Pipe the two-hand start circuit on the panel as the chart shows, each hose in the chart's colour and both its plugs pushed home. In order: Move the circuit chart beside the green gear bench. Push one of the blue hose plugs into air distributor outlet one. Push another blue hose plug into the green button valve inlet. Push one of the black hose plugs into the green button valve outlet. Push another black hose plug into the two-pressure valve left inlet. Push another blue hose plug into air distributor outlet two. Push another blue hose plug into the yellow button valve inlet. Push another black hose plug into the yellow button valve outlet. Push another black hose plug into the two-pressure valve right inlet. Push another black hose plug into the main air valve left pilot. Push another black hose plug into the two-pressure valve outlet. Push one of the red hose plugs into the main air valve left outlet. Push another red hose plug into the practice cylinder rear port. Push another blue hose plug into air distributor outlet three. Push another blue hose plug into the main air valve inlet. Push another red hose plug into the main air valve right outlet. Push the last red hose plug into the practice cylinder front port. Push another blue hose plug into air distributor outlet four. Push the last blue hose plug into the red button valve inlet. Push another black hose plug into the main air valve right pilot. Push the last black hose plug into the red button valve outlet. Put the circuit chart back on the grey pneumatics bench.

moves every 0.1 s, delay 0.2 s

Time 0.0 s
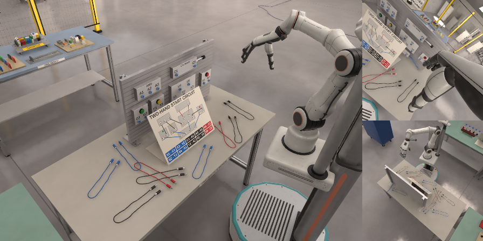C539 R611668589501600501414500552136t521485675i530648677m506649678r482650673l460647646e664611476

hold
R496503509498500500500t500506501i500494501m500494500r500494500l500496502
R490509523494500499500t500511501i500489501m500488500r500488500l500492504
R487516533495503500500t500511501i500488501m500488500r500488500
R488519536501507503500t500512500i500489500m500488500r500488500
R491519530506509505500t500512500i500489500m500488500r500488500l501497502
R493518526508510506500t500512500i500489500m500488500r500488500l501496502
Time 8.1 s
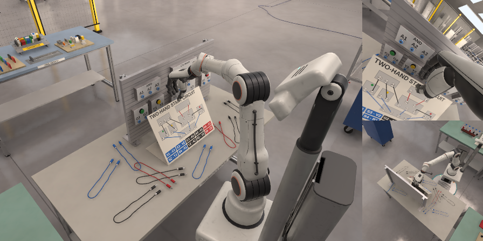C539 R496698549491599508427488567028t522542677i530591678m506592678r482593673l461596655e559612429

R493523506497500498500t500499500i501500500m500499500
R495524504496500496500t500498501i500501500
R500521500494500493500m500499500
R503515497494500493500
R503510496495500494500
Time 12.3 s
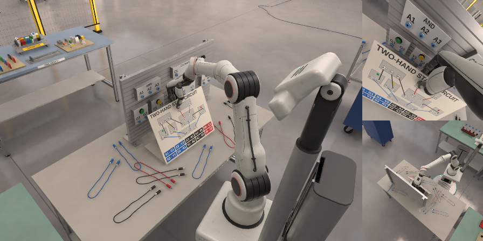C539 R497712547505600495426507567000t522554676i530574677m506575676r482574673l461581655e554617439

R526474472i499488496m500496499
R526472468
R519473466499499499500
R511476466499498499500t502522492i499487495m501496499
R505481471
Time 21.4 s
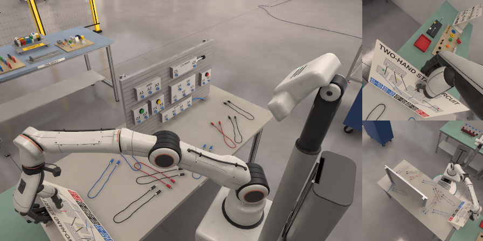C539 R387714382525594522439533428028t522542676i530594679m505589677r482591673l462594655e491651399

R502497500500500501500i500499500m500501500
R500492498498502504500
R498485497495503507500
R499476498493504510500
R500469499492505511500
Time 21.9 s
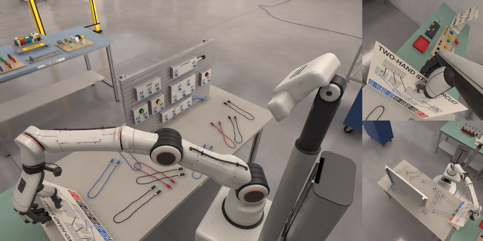C539 R386712381521596518436527428028t521542676i530592678m505591678r482592673l462594655e494646399

R507460505492505511500
R513458511493505510500
R511471510496503506500
R505489504
hold
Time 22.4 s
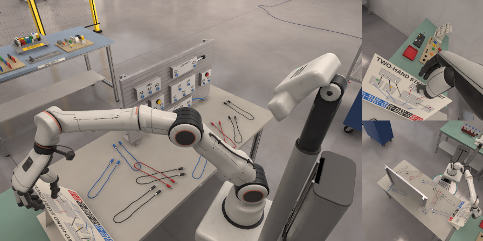C539 R388695383505600506428507431028t521542676i530592678m505591678r482592673l461594655e507631402

hold
hold
hold
R503499501
R503499502
hold
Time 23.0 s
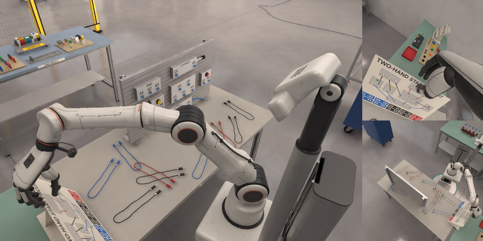C539 R388694383505600505428507431028t521542676i530592678m505591678r482592673l461594655e509629403

hold
R502499500
hold
Rt500499501i499501501
R502498500t500489502i499513503m501492495r500496498
Rt500470504i496529504m502475472r502477482l503489496
Rt501458501i494545499m503470447r504462453l508467475
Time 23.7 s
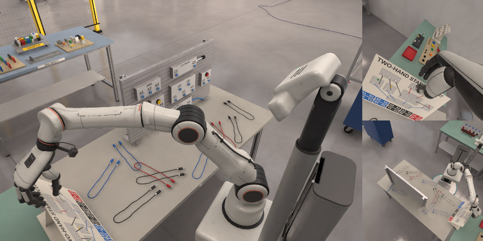C539 R388694383505600505428507431031t521540677i529595679m506590676r482591672l461594655e510629403

Rt501459498i493542495m501480443r503471436l510460448
Rt500470495i495526495m501496459r502490444l505475439
Ri497512497m501499484l501494461
Rt500493498m500501493r500501492l500502485
Rm500501497r500500497l501500497
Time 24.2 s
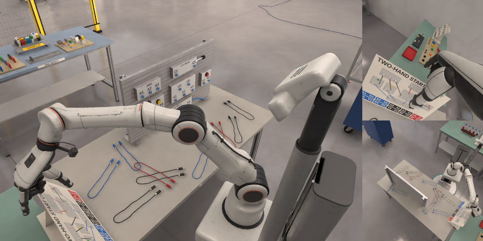C539 R389694383505600505428507431096t521487676i522647677m508561609r486557598l470554591e510629403

R501500504500503499500t500508501i500496501r500500497l500501495
R500503513500511497500t500515501i500491501r500501497
R499506522501518494500t500515501i500487501
R499508528501524492500t500512500i500489500
R498511530501528492500t500512500i500490500
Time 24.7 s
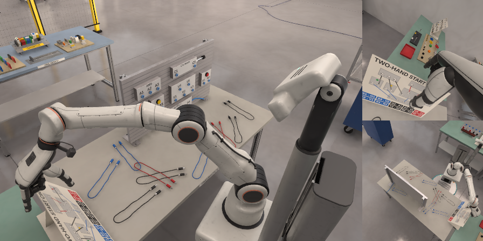C539 R388696389511599505419511443080t522498677i521637678m508562606r486557594l470555585e509629404

R498513531502530493500t500513500i500489500
R498514531503531493500t500513500i500489500
R497516528504531494500t500511500i500489500
R496518526504530495500t500509496i500489498
R496521524505530496500t500509490i500489491
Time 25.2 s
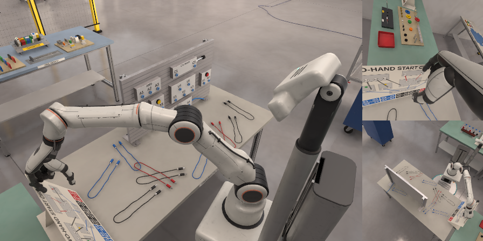C539 R387703404525597496403525495053t521517677i521620678m508562606r486557594l470555585e507632406

R497523523505531496500t501509483i501488483
R497526520506531497500i502489481
R497526519507531498500t501504491i502489488
R497527518507531499500t501507494i501489495
R498528519507531500500t501512495i501490499
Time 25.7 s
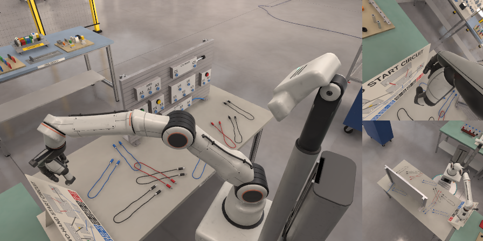C539 R385715415527595488416530546031t523529660i523601659m508562606r486557594l470555585e502636405

R500527519507530501500t501510497i501494500
R502526519508531502500i501495500
R505525520508531503500t501503500
R507524521508530503500t500501500
R510522523508530503500t500502500
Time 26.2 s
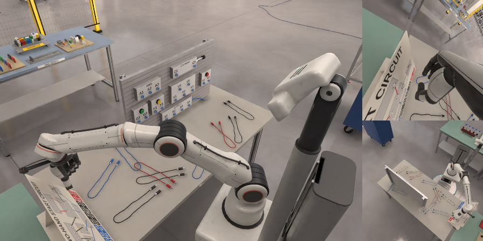C539 R384731426515598485462519590013t524542655i525590657m508562606r486557594l470555585e494646404

R512520524509531504500t500499499i500499499
R515518525509530505500t500501499i500497498m500500498r500500498l500500499
R518517527509529505500t500499500i500499500m501500500r499500500l501500500
R520516529509530505500t500502500i499500500
R521515529510530505500m500500501r500500501
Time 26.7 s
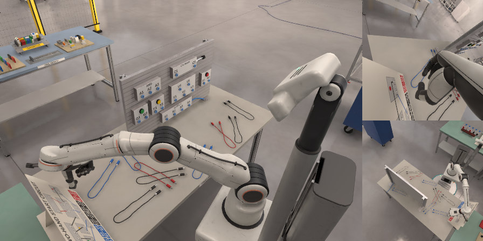C539 R388741439501600494511506599011t524542654i525588656m508562605r486557593l470555584e491651404

R523514530510529505500t500502500i500501500
R524514531511530506500
R524515531511530506500
R524516530511529507500
R524516531512529507500
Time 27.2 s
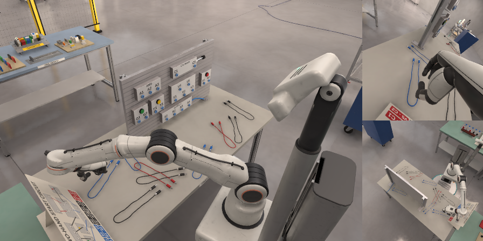C539 R398749456490598515562495578010t524544654i525589656m509562605r486557594l470555585e488658408

R524517530512529507500
R522518528512527507500
R521518525511524507500
R519516521510520506500
R517513518509517505500
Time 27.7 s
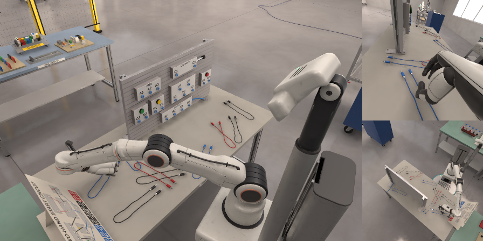C539 R411759474491590543595495531010t524544654i525589656m509562605r486557594l470555585e484671415

R515510514507515504500
R512508510505511503500
R506504505
hold
R501498500500500500500
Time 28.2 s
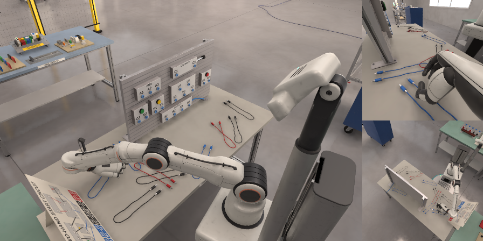C539 R417764482496584554600499508010t524544654i525589656m509562605r486557594l470555585e483678419

hold
hold
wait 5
R499505511500501501500
R497510521
R497513525500501500500
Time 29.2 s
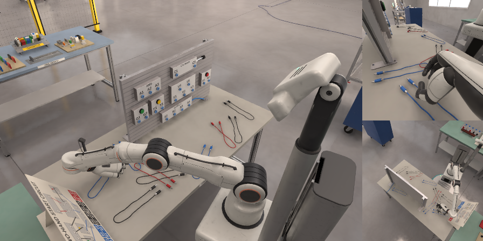C539 R417764482496584555600499508010t524544654i525589656m509562605r486557594l470555585e482679419

R496510521500501500500
R498510516
R500511509
R500510503
R500508500
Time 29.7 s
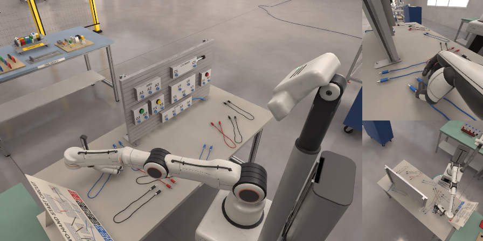C539 R416771493498584554600499506010t524544654i525589656m509562605r486557594l470555585e482701424

R501506500
R502504500
R502502500
hold
hold
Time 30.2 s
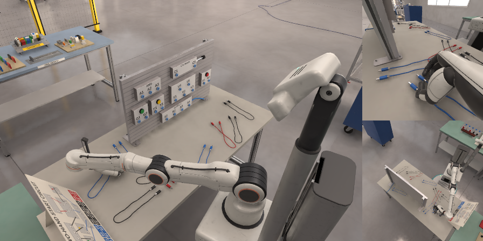C539 R415775493497584555600499506010t524544654i525589656m509562605r486557594l470555585e483707424

Rt500500501
hold
Rt500503500i500496500
Rt500504500i500495500
Rt500504500i500495500
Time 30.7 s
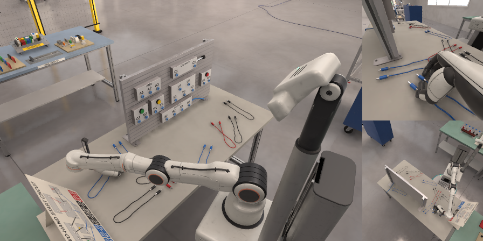C539 R415775493497584555600500506009t524545655i525589656m509562605r486557594l470555585e483707424

Rt500503500i501495500
Rt500503500i501495500
Ri501495500
Rt499503500i500495500
Rt500501499i500498499
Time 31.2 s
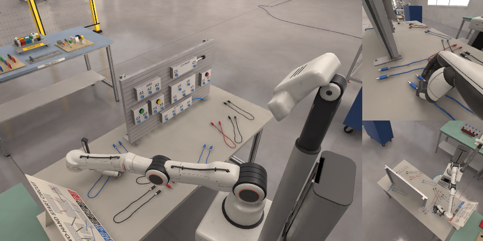C539 R415775493497584555600499506001t525549655i526582657m509562605r486557594l470555585e483707424

Rt500505497i501494496m500500497r500501497l500501497
Rt501510495i502490494m500500495r500500496l501500496
R502498500t501511496i502489495r500500496l501500496
R501494500m500500495r500500496l501501496
R501488500m500500496r500500496l501501496e499484501
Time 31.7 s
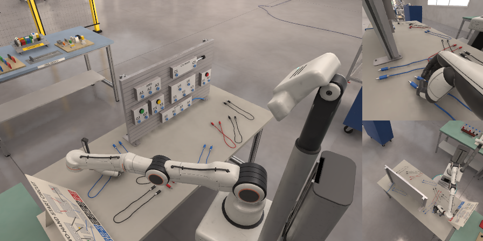C539 R415775493497584555600499506000t524551654i526579656m509562602r486557591l470556582e483707424

R502481500t502510496m500500496r500501496e497473502
R502480500m500500496r500501496l500501497
R502488500m500500496r500501496l500501497
Rm500500496r499501496l500501497
Rm500500496r499501497l500501497
